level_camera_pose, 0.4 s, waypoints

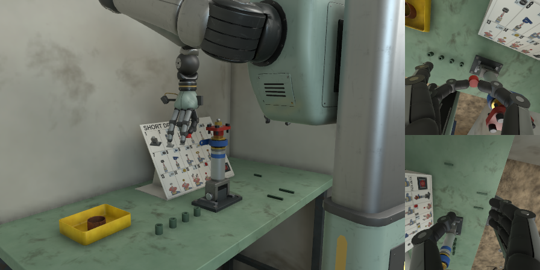R 302 144 1264, 0 100 0, 90 0 -43, 63, tips 0 -41 144, 23 40 146, 0 40 146, -23 39 147. L -48 171 1055, 0 100 0, 42 0 91, 13, tips 0 18 129, 23 -79 144, 0 -13 131, -23 -78 145. Base. Camera 423, 0 16 99, 100 0 0
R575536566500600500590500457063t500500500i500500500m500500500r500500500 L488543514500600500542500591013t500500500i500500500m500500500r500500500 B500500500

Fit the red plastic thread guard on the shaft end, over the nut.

R576536566500600500590500457064 L506520520500600499542501591000t500495498m500508496r500501500
